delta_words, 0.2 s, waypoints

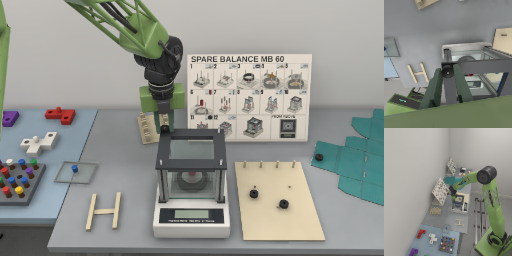R -83 613 730, 0 100 0, 99 0 17, 25. Base. Camera 814, -1 64 77, 100 1 0

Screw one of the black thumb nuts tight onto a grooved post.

R right 0 tipaway 0 open 10
